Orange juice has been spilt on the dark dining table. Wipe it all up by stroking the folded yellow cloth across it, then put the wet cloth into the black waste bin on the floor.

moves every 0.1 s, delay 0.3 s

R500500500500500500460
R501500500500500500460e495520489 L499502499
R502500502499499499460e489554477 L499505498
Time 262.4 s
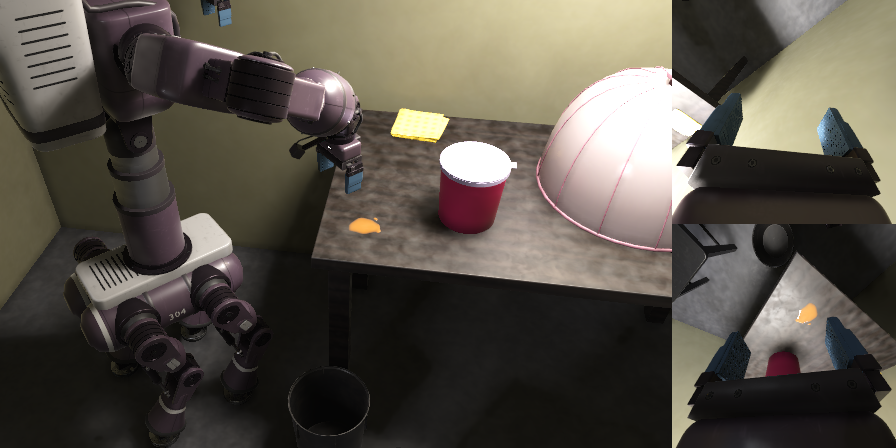C541 R500721548500600501441499581094e469628481 L407704729500600501441500580094e322662743

R502502506e489575479 L499506497
R502503509499499500460e496556490 L499506497
R502502509499499500460e504524501 L499507498
R504502511499498499460e507514506 L497510498
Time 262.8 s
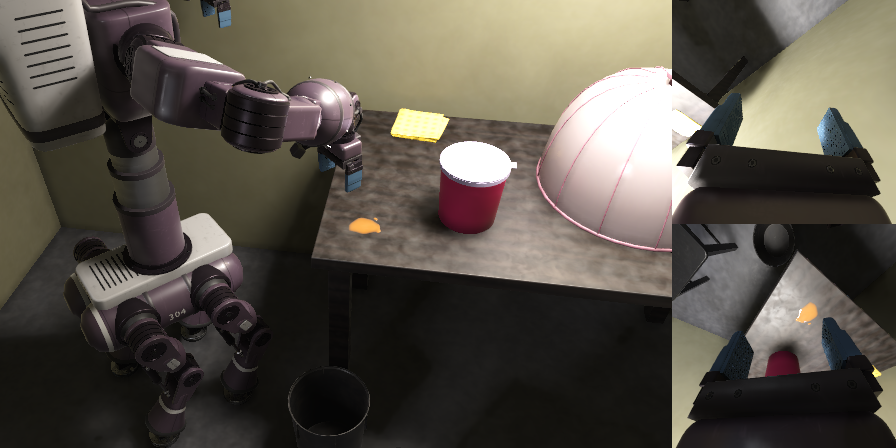C541 R501721548501600500440500580079e466639476 L407705729500600500440500580094e322662743

R507505518498497498460e514527512 L495518493
R510507525497496498460e520536519 L494525490
R513507532497495497461 L494530490
R514508538496494497500 L492534489
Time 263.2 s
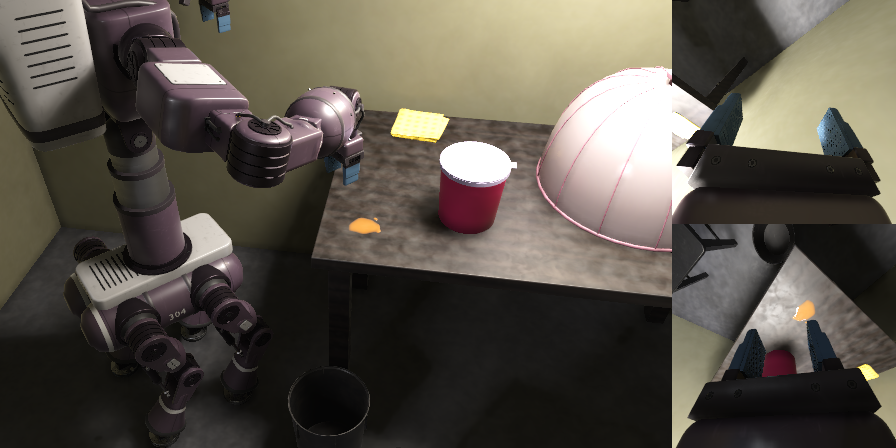C541 R502722553502600499438502579046e467655475 L406709727500600501441500580094e321663742

R514508542496493496500 L491536486
R516509545496492496500 L491539485
R517510547496492495500 L490541485
R517510547496492495500 L489542485
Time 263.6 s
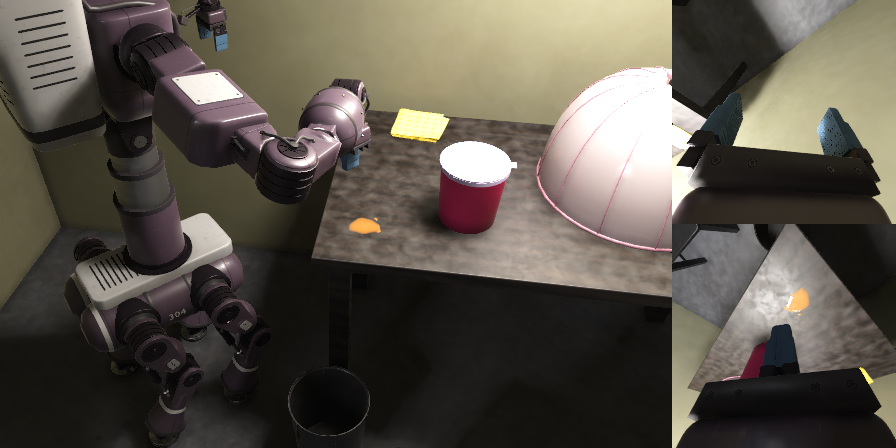C541 R508726568506600493432509573000e476672486 L403723722500600501441500580094e319669741

R517510546496492495500 L490542484
R518510547496492495500 L490541484
R518510547496492495500 L490541484
R517509547496492494500 L490541485
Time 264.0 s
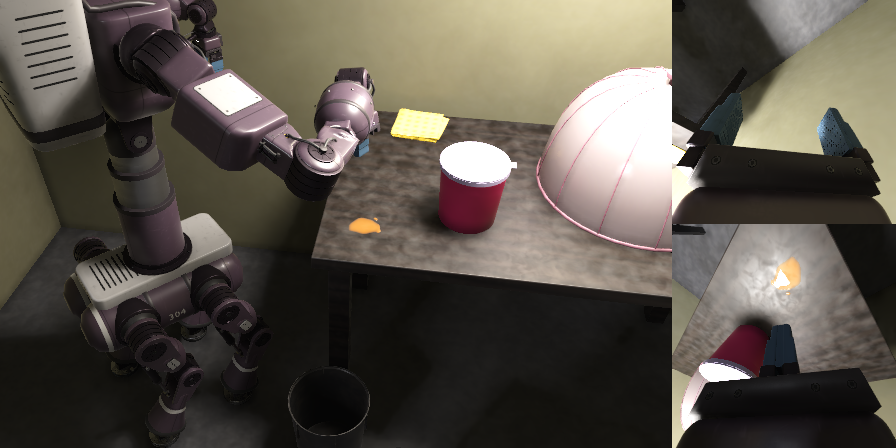C541 R515730588514598488425518564000e488686506 L398741716500600501441500580094e317679738

R517510547497492494500 L490541485
R518510547497492494500 L490542484
R518510547497492495500 L490542484
R518510547498492495500 L490541485
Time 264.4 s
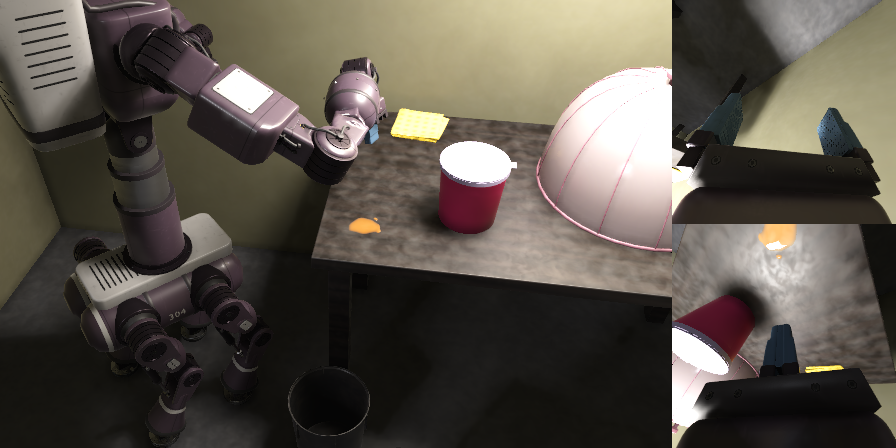C541 R523734609524596484420528553000e495692528 L394759709500600500441500581094e315689734

R518510546498492494500 L490541485
R518510546498492494500 L490541484
R517510546498493494500 L490541484e499520485
R517510545498493494500 L490540485e500520485
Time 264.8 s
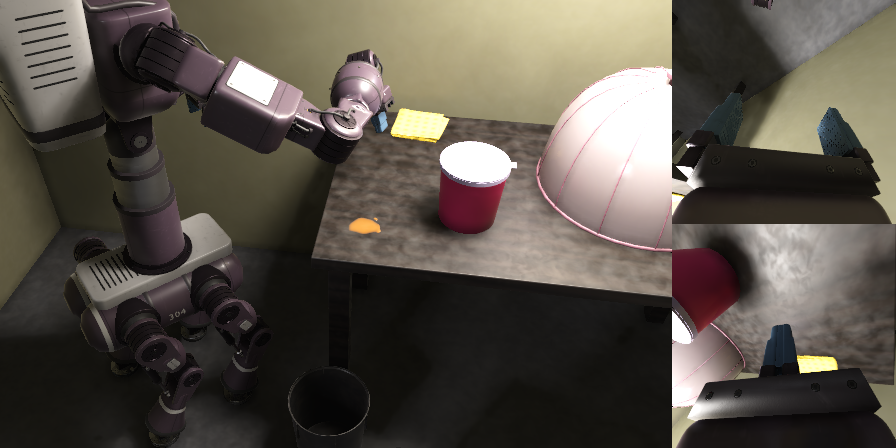C541 R530738629533593483417537541000e498694549 L390778703500600500441500581094e313700728

R516509540499493494500 L491537486e500519485
R511507530500495496500e492502531 L494528489
R507504518500497498500 L496517492
R503503507500498499500 L498508496
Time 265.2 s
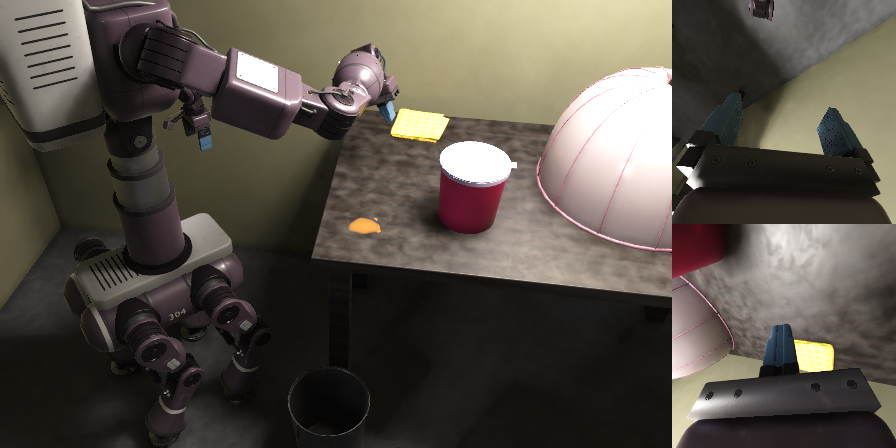C541 R538742649543589484416546530000e497693571 L386796696500600500441500581094e313709721

R502501501
hold
hold
hold
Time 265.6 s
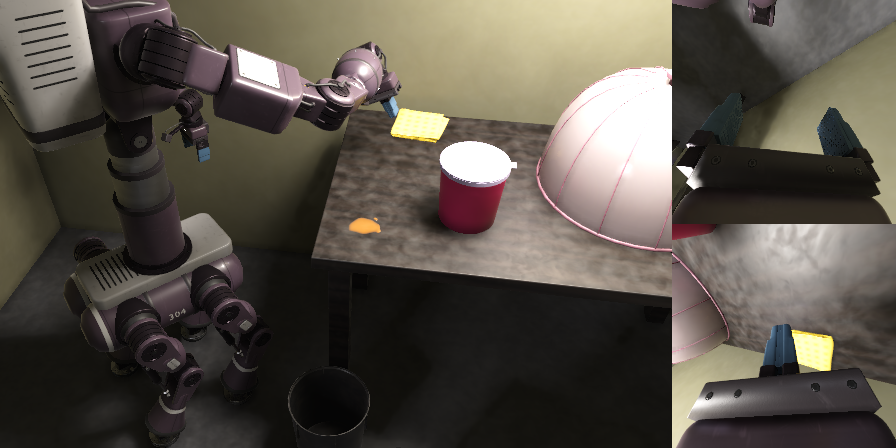C541 R540744656546587485417548526000e494693580 L384802694500600501441500581094e313714717

R500500500
R500499500 L500501500
Re503503498 L499505500e500504501
R500499500e506507497 L499510499e500510502
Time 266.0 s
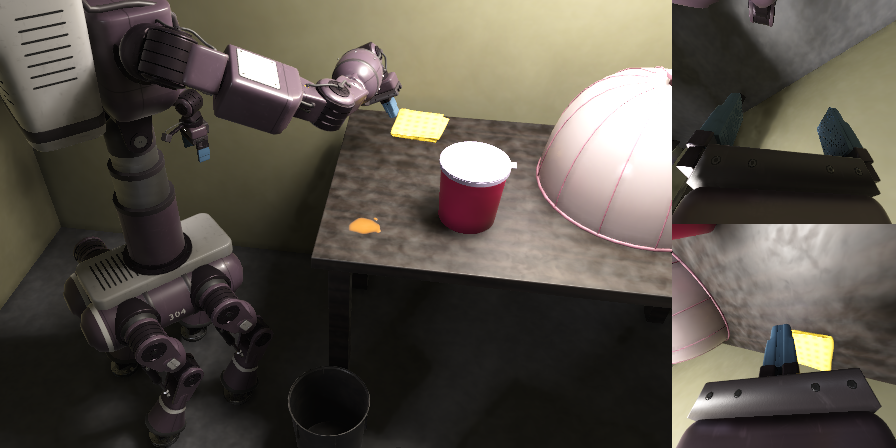C541 R540744656546587485417549526000e494693580 L384802694500600501441500581094e313714717

Re509511496 L499514499e500514502
R501498501e510512496 L500516500e500516503
Re511514496 L499518500e501518503
Re512515496 L500518500e501518503
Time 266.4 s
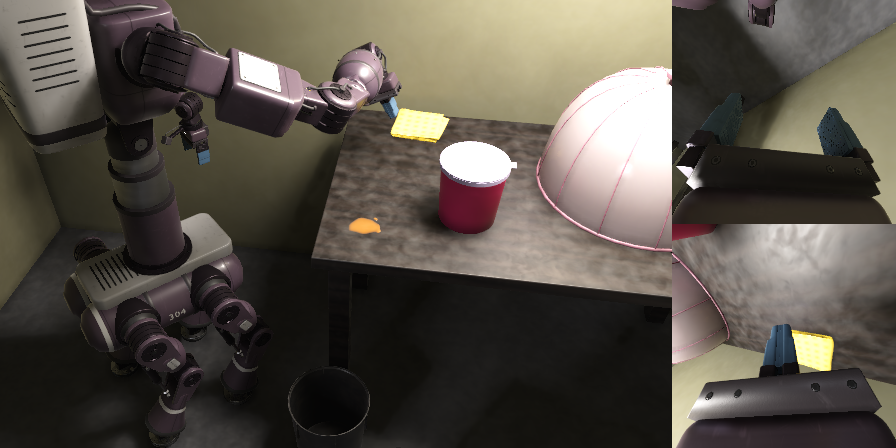C541 R540744656546587485417549526000e495695580 L384806693500600500441500581094e313716717

Re512515497 L500518501499500500500e501518504
R500500500e512514497 L500516501e501517504
R500501500e510512498 L500513500e501514503
Re507509499 L501509501501500500500e502510502
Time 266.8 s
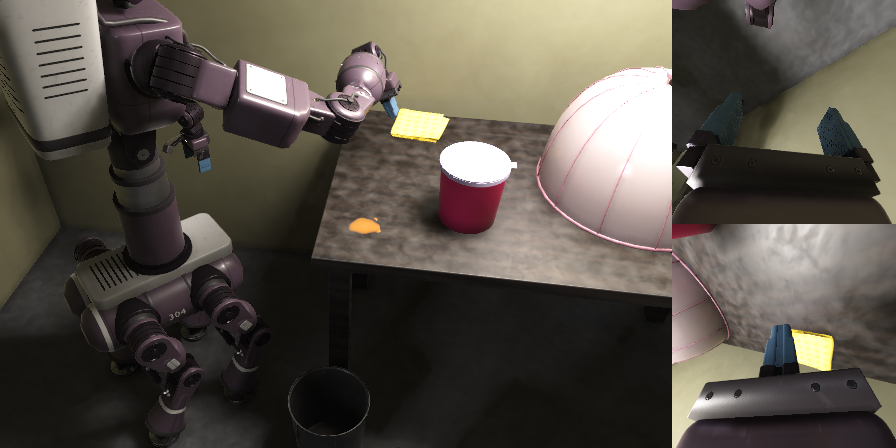C541 R540744656546587485417548526000e500701578 L384813693500600500441500581094e313724719

R500501500 L502505501e501506501
L501502501e501503501
R500501500
hold
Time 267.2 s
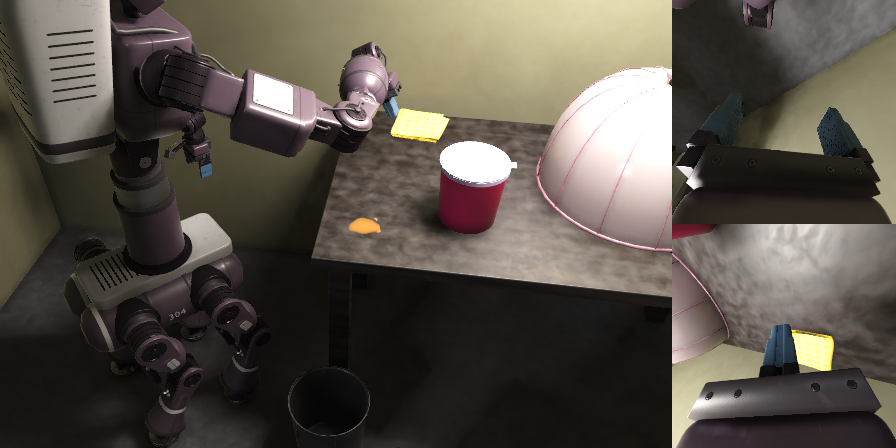C541 R540744656546587485417549526000e504706577 L384818694500600500441500581094e314730720

hold
hold
L501501505
L503501513
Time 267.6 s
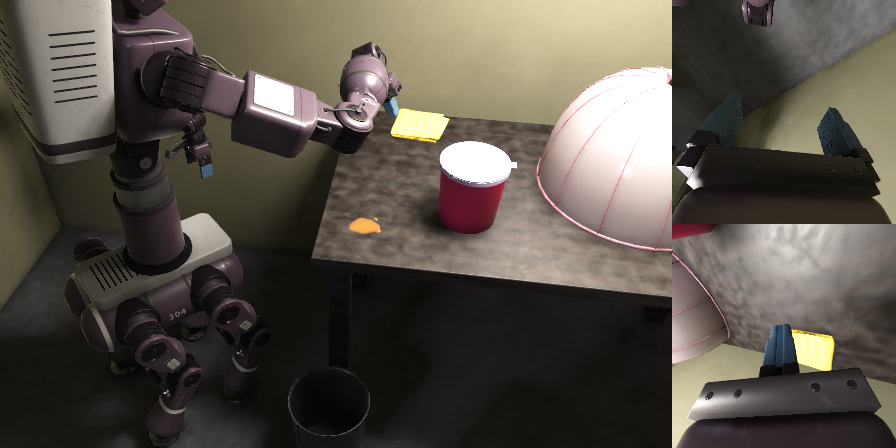C541 R540744656546587485417549526000e505707577 L384819694500600500441500581094e314730720

L506500523
L508500531
R500500500 L509501534
L509501533
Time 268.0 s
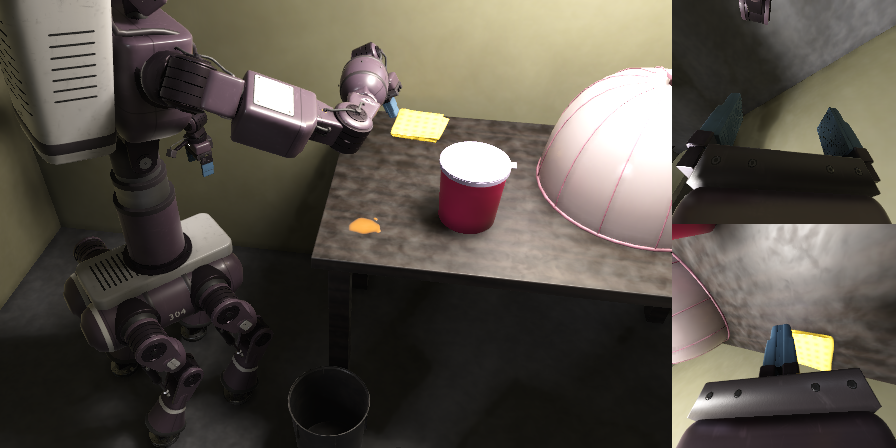C541 R540744656546587485417549526000e505707577 L385819698500600500441500581094e315730721

L506500526
L504500517
L502500508
hold
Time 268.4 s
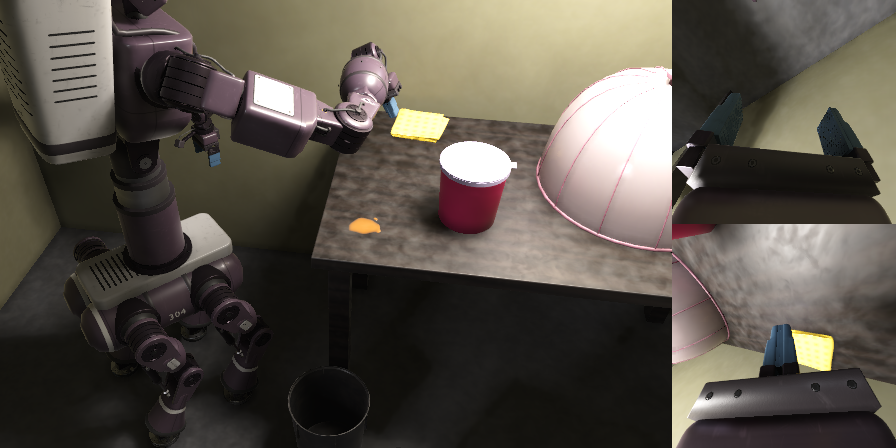C541 R540744656546587485417548526000e505707577 L389819712500600500441500581094e318726726

hold
hold
R500499500 L499502500
L499503500
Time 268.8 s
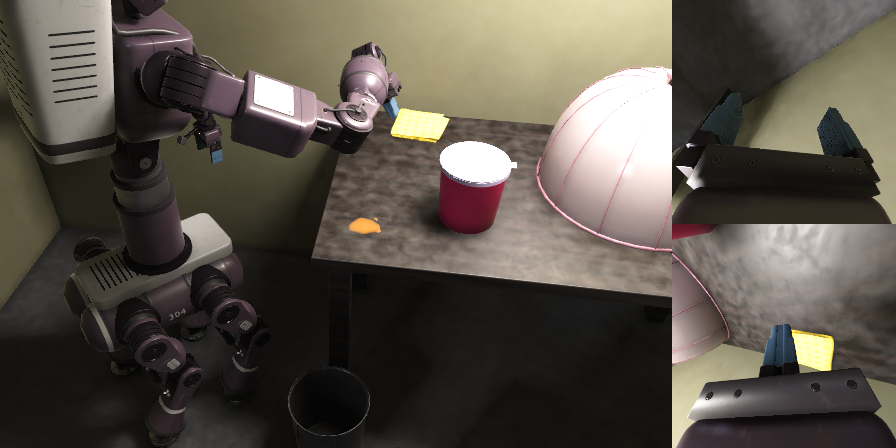C541 R540744656546587485417548526000e505707577 L390819715500600500441500581094e319725727

Re503503500 L499505499e498506499
L499507499e497510498
R500500500e506507499 L500509499e497511499
Re507507500 L501508501e499511500
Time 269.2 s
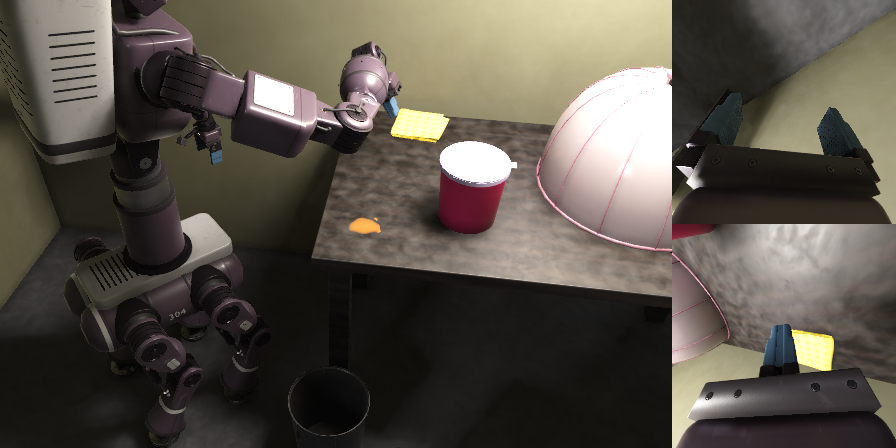C541 R540744656546587485417549526000e505707577 L389820715500600501441500581094e319725727

R500498500e508509500 L499510500e498512500
Re509510500 L499512500e498514500
R501499501e510511500 L500514500e499515501
Re511513501 L499515499e500516501
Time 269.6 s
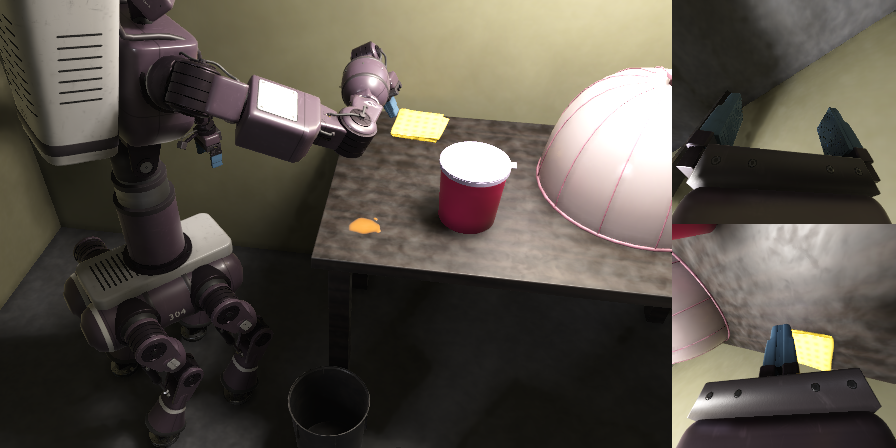C541 R540743656546587485417548526000e508710577 L389824715500600500441500581094e318730726

Re513514501 L499516499499500501500e499517502
R500499500e514515501 L500517500e500518502
Re514516502 L500518500500499500500e499518502
Re514517503 L499518500e499518502
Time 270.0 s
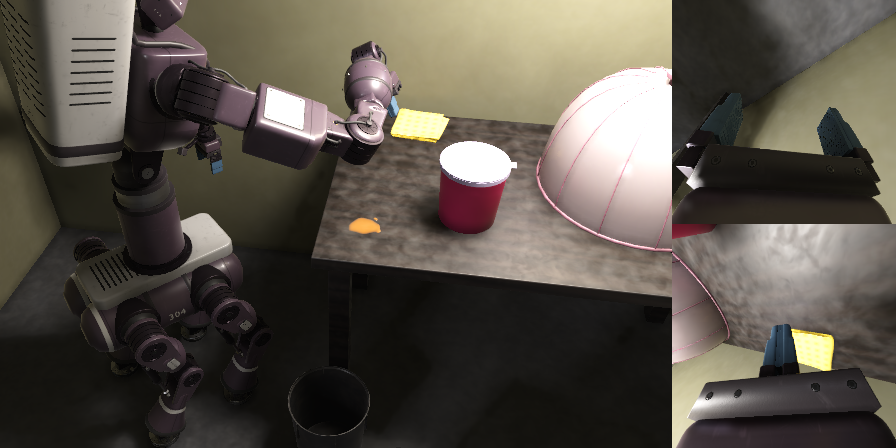C541 R540743656546587485417548526000e512715577 L388830714500600500441500581094e317736726

R500499500e517514503 L499518500e499519503
Re522503501 L500519501e500520503
Re525493500 L500520501e500520503
Re525489500 L499519500e500520503
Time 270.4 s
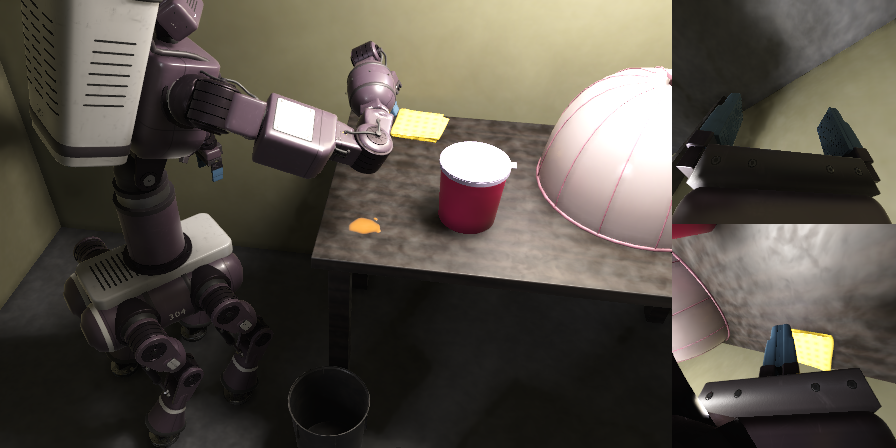C541 R540743656546587485417548526000e518722578 L388838714499600499440500580094e317744727

Re523490501 L500519500500500500500e500520502
Re521492501 L500520500e501520502
R501499501501500500500e519493502 L500519500e501519502
Re517494502 L500518501e500519501
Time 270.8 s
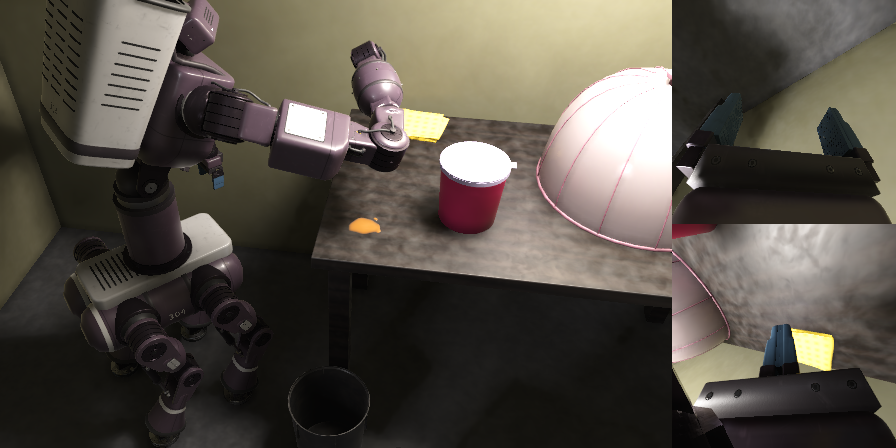C541 R540743656546587485417549526000e528721578 L388847714499600499440500580094e317753728

R500500500e515494503 L500518501e500519501
Re514496503 L500518500e500518500
Re512497503 L501517501e500517500
R501500500e510497503 L501515501e500516499
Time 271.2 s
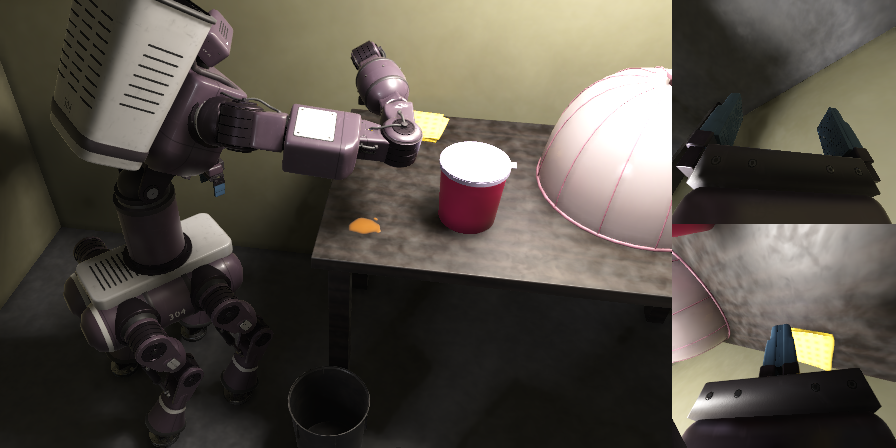C541 R540743656547587486417549527000e536718579 L388855714499600499440500580094e317761729

Re509498503 L501514500e499515498
R500501500e507499503 L500513500501500500500e499514498
Re506499503 L500512501e499513498
R500501500e505499502 L501511501e499512497
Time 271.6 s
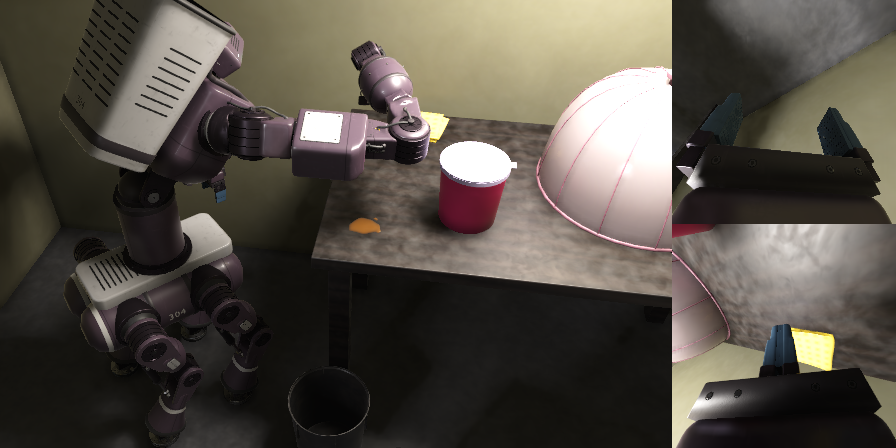C541 R540743656547587486417549527000e542716580 L388861714499600499441500580094e317769729

Re504500502 L501510501500500499500e499510497
Re503500502 L501508501e499508497
R500501500 L500506500e498508495
R500502500 L500505500e498507495
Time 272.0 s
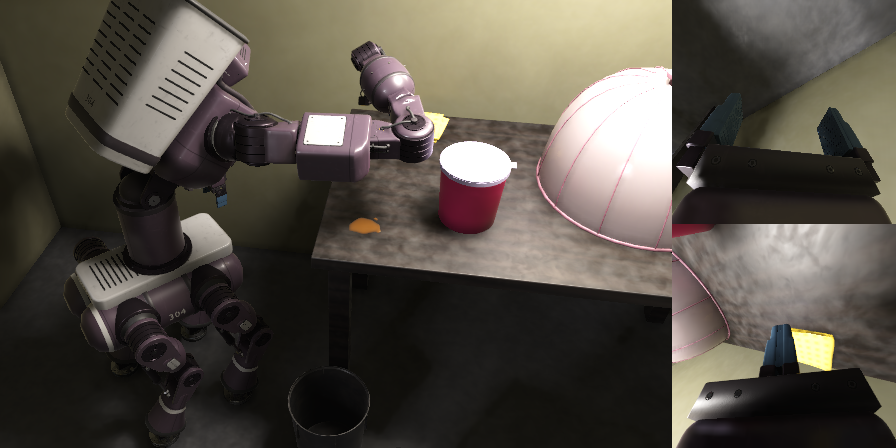C541 R540744656547587486417549526000e544716580 L389867714499600500441500580094e317775728

Re501499501 L500504500e498505495
L501502501501500500500
hold
L500500500500500500500
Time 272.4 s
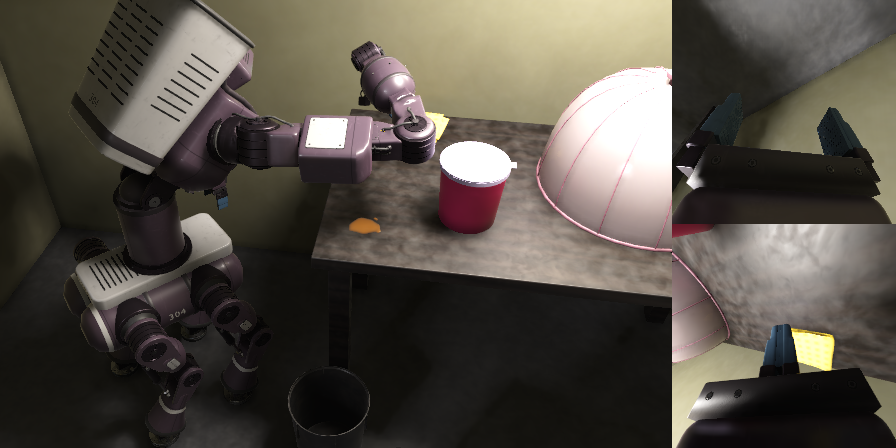C541 R540744656546587486417548526000e546717581 L389870715500600500441500580094e316778727

hold
hold
R507504505e500496502 L499501499
R516508511499500500500e500491504
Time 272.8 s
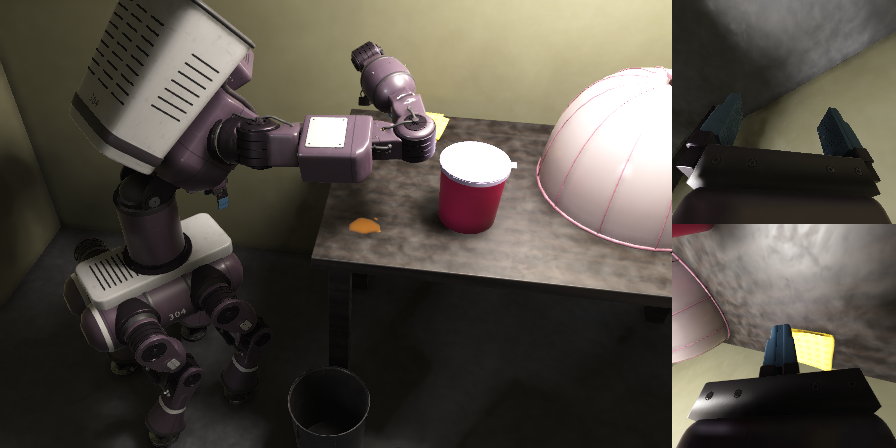C541 R540744656546587486417549526000e546716581 L390870715500600501441500580094e316779726

R526513518e499486509
R534516523e498484515
R540519527e499494518
R542521528e500506522
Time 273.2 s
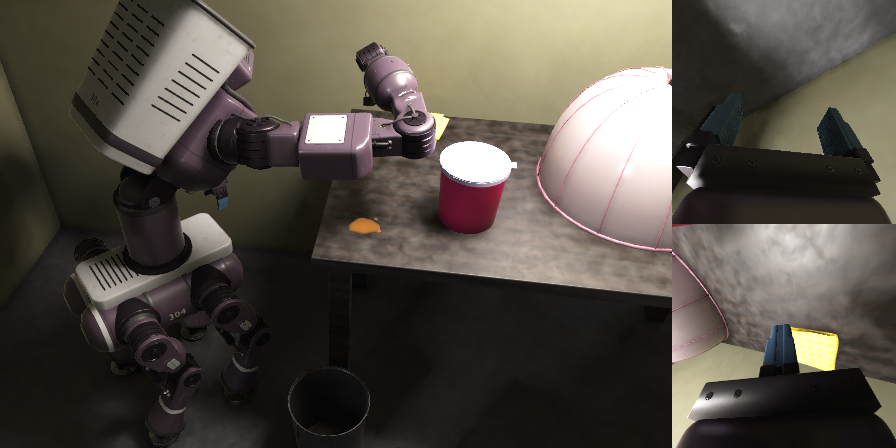C541 R545746659546587485417549526000e546714582 L389870715500600501441500580094e316779726

R542522529e500512525
R542520529500499500500e498511527
R542520529
R541520528
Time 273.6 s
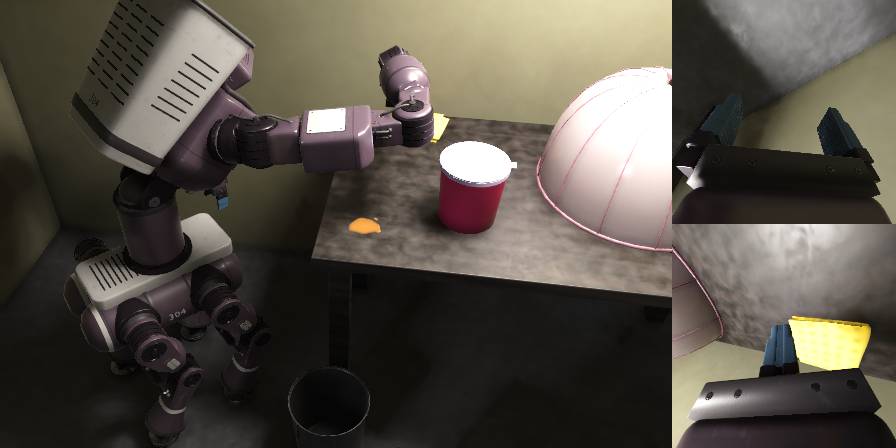C541 R560753670546587485417549526000e545711590 L389870715500600500441500580094e316779726

R540523527
R538522526
R528523519
R516526512
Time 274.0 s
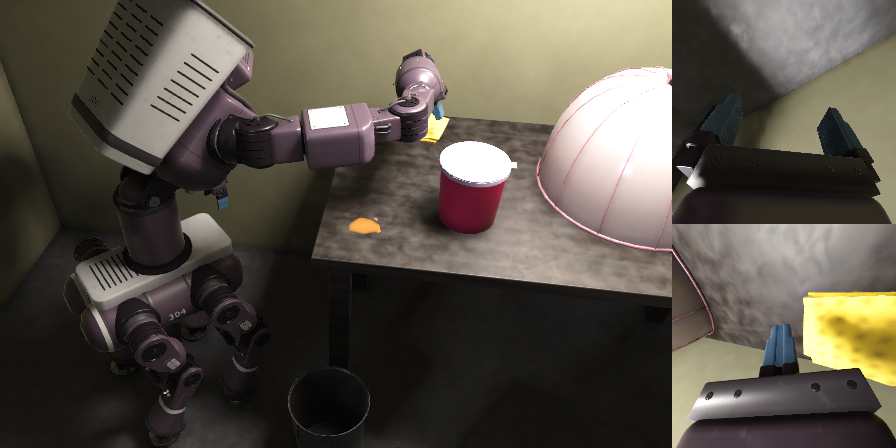C541 R580763684546588485416548526000e544717603 L389870715500600500441500580094e316779726

R507528505
R501527502500499500500
R493520502
R485511505500499500500
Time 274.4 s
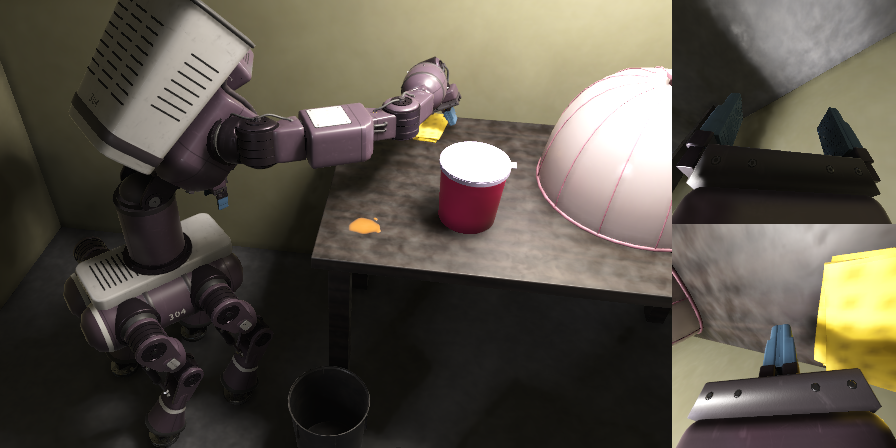C541 R591773691546587485416548526000e540724616 L389870715500600501441500580094e316779726

R478505510500496500500
R474502513500493500500 L500500500
R470502514500492500500
R467501514500492500500
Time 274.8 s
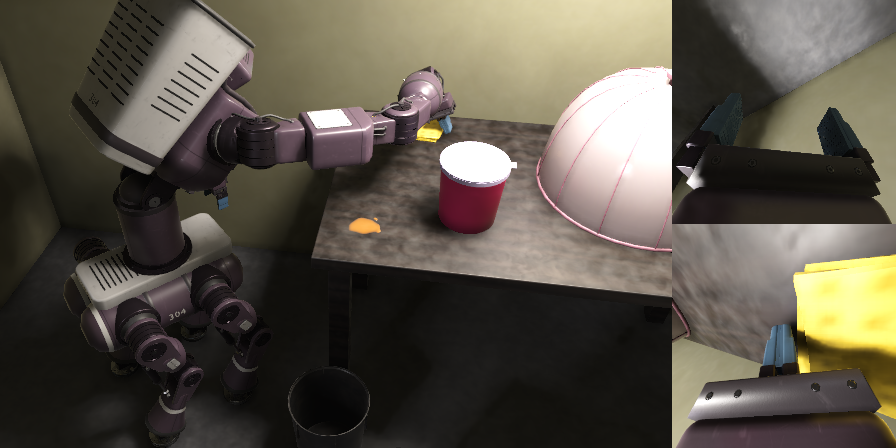C541 R587780693546587486416549524000e540728617 L389870715500600501441500580094e316779726

R463500512500494500500e500498501
R459500510500497500500e499497503
R457500508e498499505
R455500508e497499507
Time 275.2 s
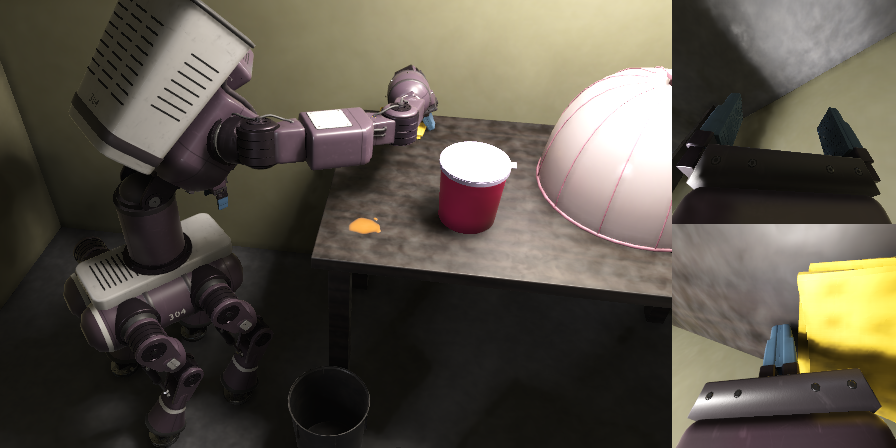C541 R573780698548587491414549514000e540729617 L389870715500600500441500580094e316779726

R455501507500500501500e497496509
R458500506e496496510
R466500505
R476500504
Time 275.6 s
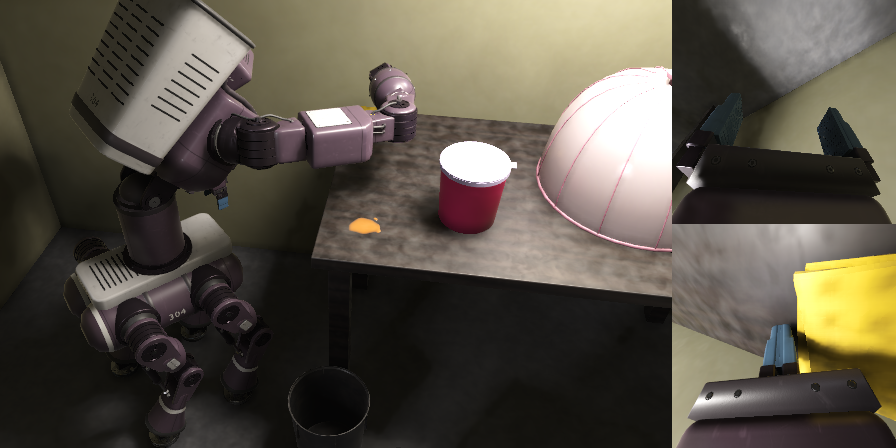C541 R554780702548587492414549513000e539728619 L389870715500600500441500580094e316779726

R488501502
hold
hold
R500501500
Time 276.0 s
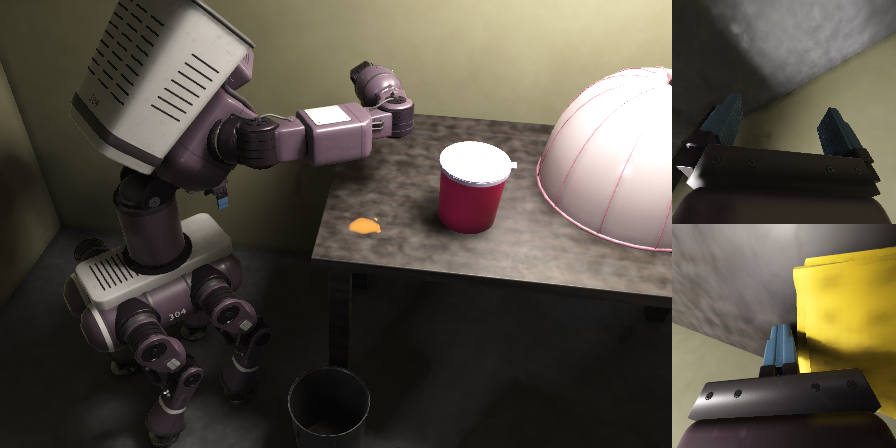C541 R541780704548587492414549513000e537727623 L389870715500600501441500580094e316779726

R500499500
R501493499500502499500
R501484499500506497540
R496474499499509496540
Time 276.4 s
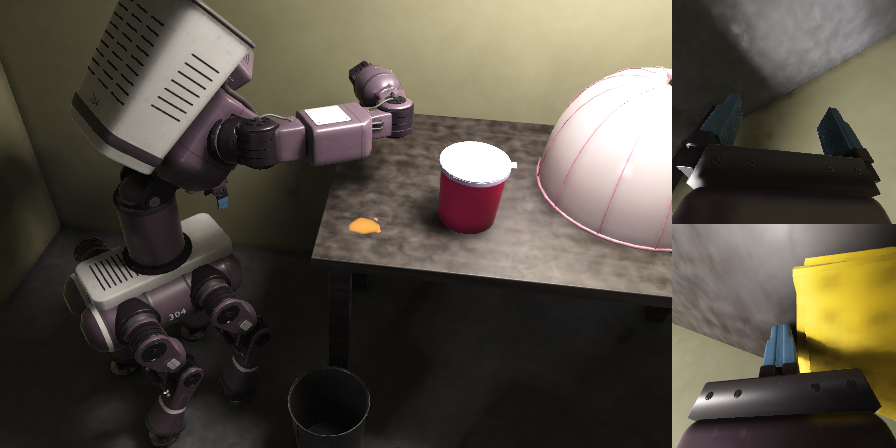C541 R540780704548588492413548513000e537727624 L389870715500600500441500580094e316779726

R490469499499512495540e495482511
R479474501499513494540e491476518
R468483503498514494540e485474526
R461492505497515494540e479473532
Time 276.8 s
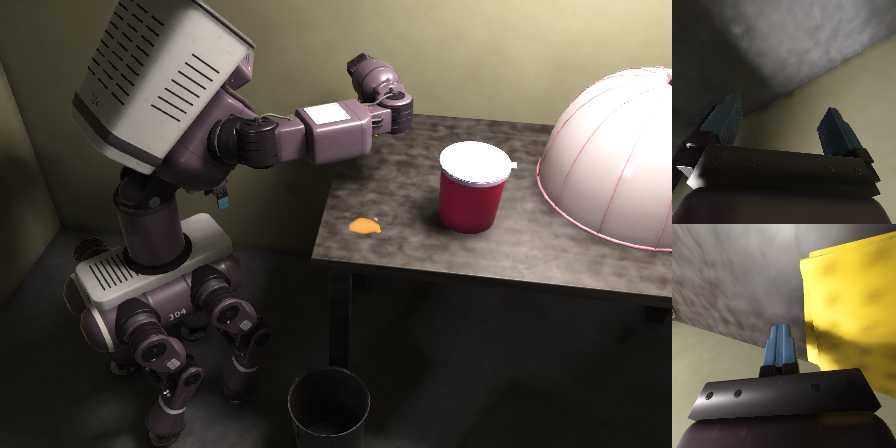C541 R539772703550585487417552521001e537725625 L389870715500600501441500580094e316779726

R459496506497515494540e474471535
R457498506497515494540e470472536
R456498506496515495528e467474534
R457499505496515495500e463476534
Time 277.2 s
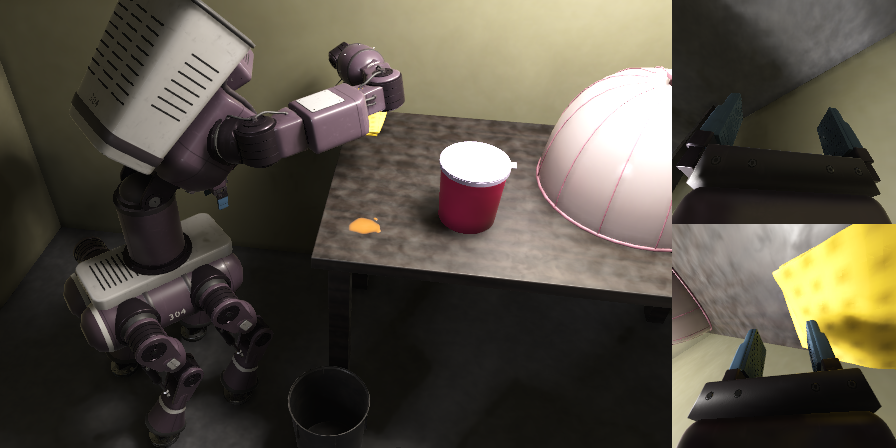C541 R525766705554580473429560536059e531714635 L389870715500600501441500580094e316779726

R459501505496515495500e464485531
R466510503497512497500e472497524
R476520500498508498500e479502517
R489528496e490508509
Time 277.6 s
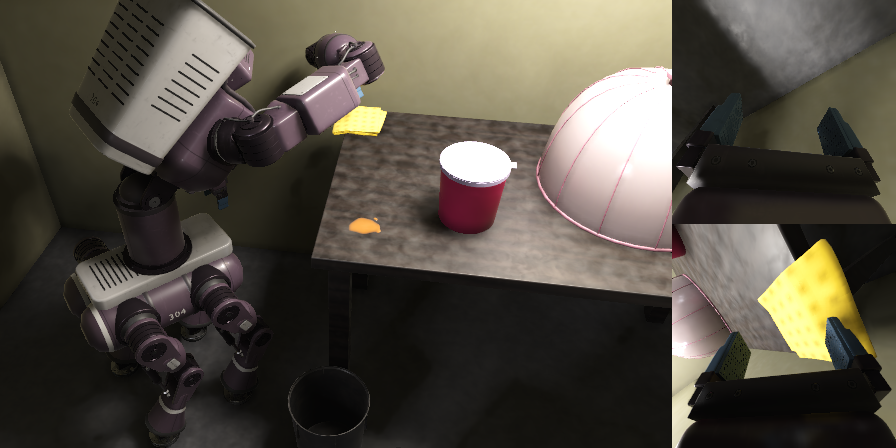C541 R506765707552573457444568547094e516702650 L389870715500600501441500580094e316779726

R498531494e499515504
R504529494e504517501
R504521496e503512500
R502510498
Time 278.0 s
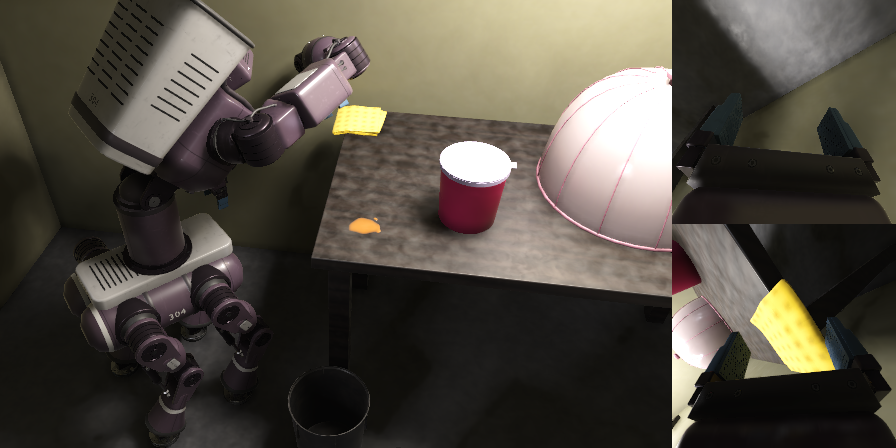C541 R498775706550570449451571551094e507703658 L389870715500600501441500580094e316779726

R501503499
hold
hold
R503500501500494500500
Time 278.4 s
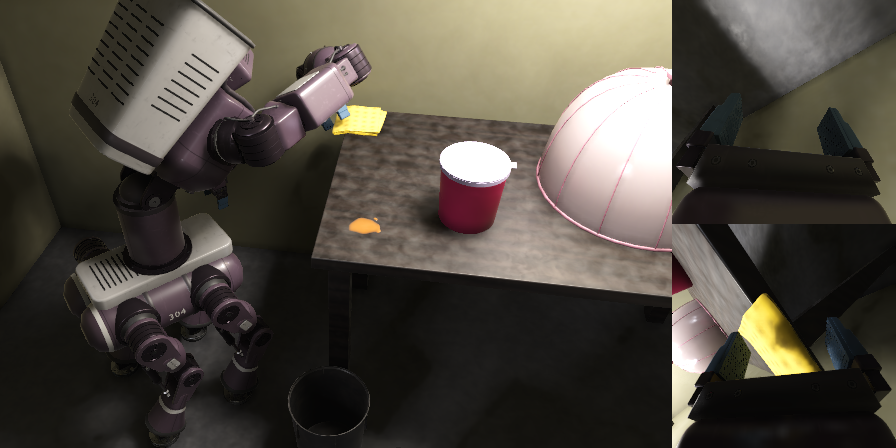C541 R499782705550571449451571551094e508708659 L389870715500600501441500580094e316779726

R507500503500488500500
R509500503500485500500
R510500503500484500500
R510501503500484500500
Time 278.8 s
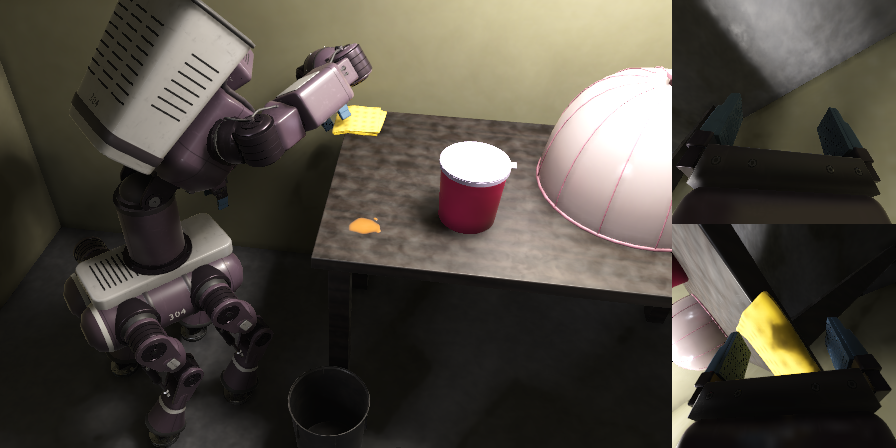C541 R500782705553571453448571548094e508708658 L389870715500600500441500580094e316779726

R510501503500484500500
R510501504500484500500e504491495
R509500504500484500500e503489495
R509499504500484500500
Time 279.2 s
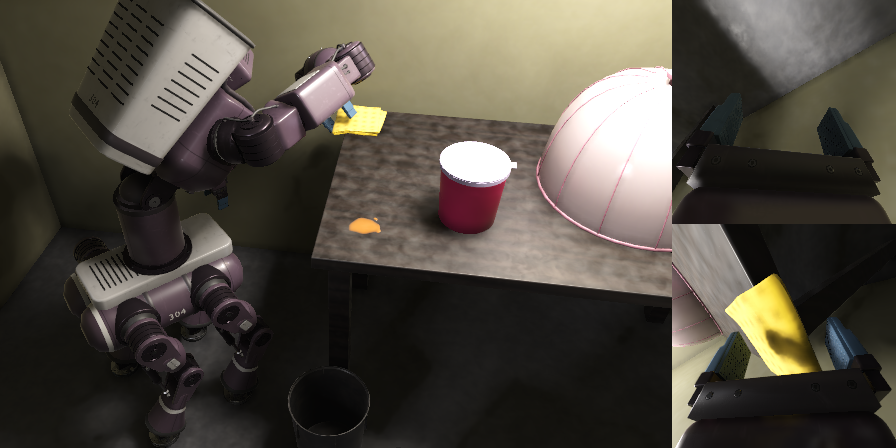C541 R504783706562571466438571534094e510705657 L389870715500600500441500580094e316779726

R509496503500485501500
R506491502500491500500
R503484501500497500460
R501483500500499500460
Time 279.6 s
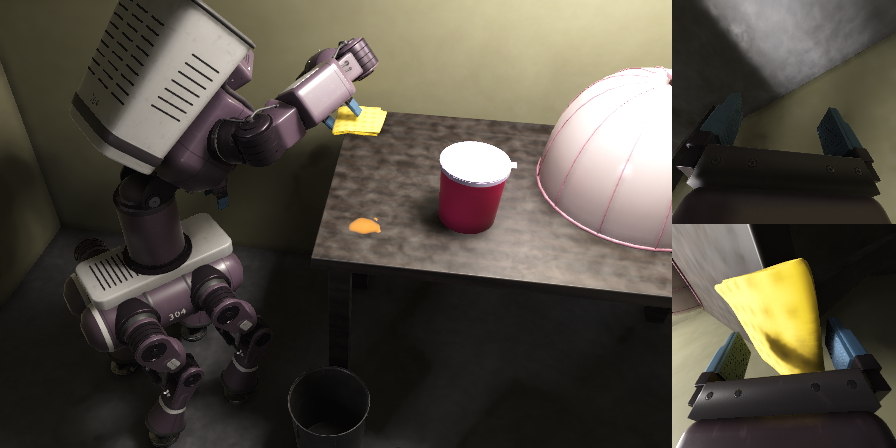C541 R508782708568571482432571518094e512701654 L389870715500600501441500580094e316779726

R501485500500500500460
R500491500
R500497500500500500467
R500500500500500500500
